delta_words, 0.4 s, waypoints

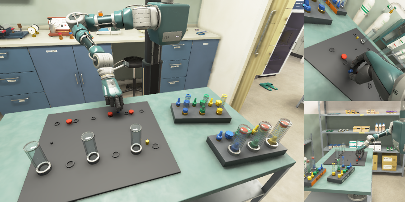R -143 461 610, 2 100 -4, 48 -5 -88, 17, tips 15 30 125, 24 62 126, 6 64 126, -10 40 66, -21 39 59. Base. Camera 501, 2 57 82, 100 -4 0

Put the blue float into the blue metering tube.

R down 10 tipaway 0 close 15t500507500i500490500m500491499l500500501 B500500500
